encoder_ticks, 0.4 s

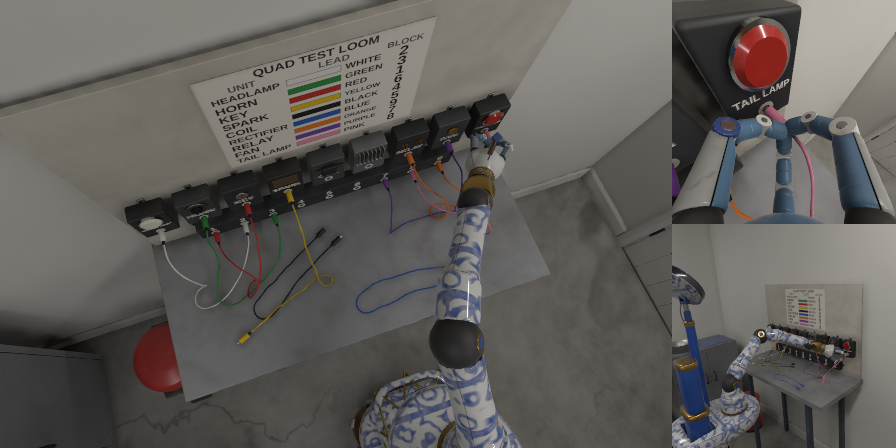R joints -12 46 -47 79 -4 4 156, 751 -296 183, 69 -60 -41, -72 -56 -40, 0, tips 0 -4 130, 8 5 134, -8 5 134. Torso joints 477. Base. Camera 325 255 1225, 30 -10 -95, -31 -95 0
1906,2573,1512,2952,1998,2096,3822,0,0,-4,130,8,5,134,-8,5,134,477,0,0,2048

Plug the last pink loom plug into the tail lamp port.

1904,2573,1511,2954,1999,2092,3821,17,0,9,119,-18,-10,107,18,-10,107,477,0,0,2048
